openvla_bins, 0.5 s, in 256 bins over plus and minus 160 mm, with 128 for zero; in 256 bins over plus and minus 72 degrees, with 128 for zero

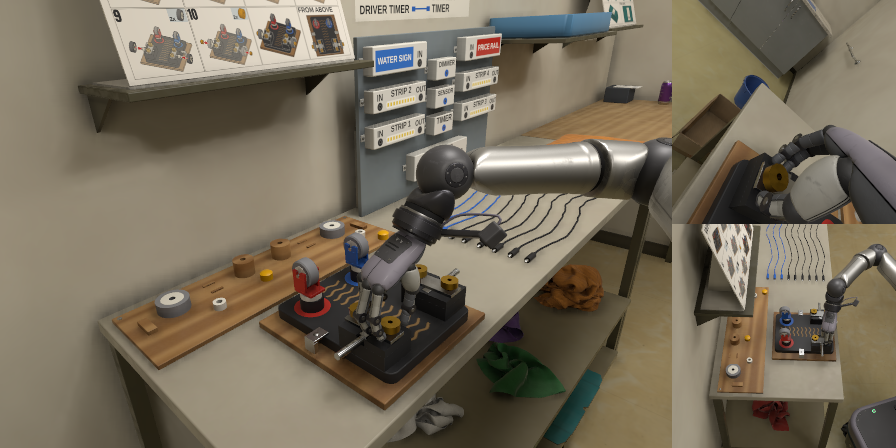R 70 127 575, 7 91 41, -86 27 -44, 29, tips 12 19 104, 20 60 106, 5 60 105, -8 34 55. Base. Camera 426, -5 -91 -40

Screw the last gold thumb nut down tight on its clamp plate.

127 128 128 122 31 86 90 128 128 128 128 128 128 128 128 128 128 128 128 128 128 128
